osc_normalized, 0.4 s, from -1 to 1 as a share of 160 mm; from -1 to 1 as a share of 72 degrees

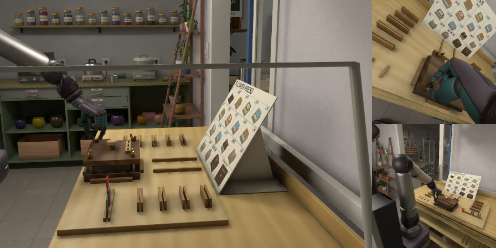R 450 83 104, -1 0 -100, 100 -7 -1, 7, tips 14 31 124, 16 63 126, 7 44 74, -10 40 66, -21 39 59. Base. Camera 616 -1172 427, 10 97 -23, 99 -11 -1

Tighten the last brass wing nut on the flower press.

[0.002, 0.002, 0.002, -0.002, -0.003, -0.237, 0.85, 0.000, 0.000, 0.000, 0.000, 0.000, 0.000, 0.000, 0.000, 0.000, 0.000, 0.000, 0.000, 0.000, 0.000, 0.000, 0.000, 0.000, 0.000]
